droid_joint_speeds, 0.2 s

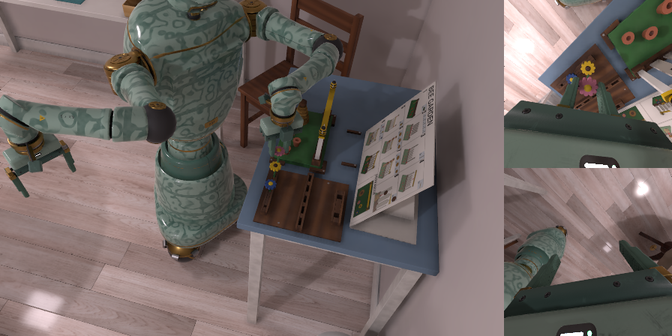R joints 114 10 70 113 27 126 9, 242 -566 227, 0 0 -100, 0 -100 0, 110. L joints 105 10 -84 88 132 -118 -83, 495 -11 145, 2 -2 -100, 36 93 -1, 33. Torso joints 245. Base. Camera 1044 -649 1038, -47 45 -76, 67 74 3

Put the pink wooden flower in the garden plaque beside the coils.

[0.00, 0.00, 0.00, 0.00, 0.00, 0.00, 0.00, 0.00, 0.03, 0.83, -0.02, 1.12, 0.11, 0.07, 0.26, 0.79, 0.000, 0.000, 0.000, 0.00]
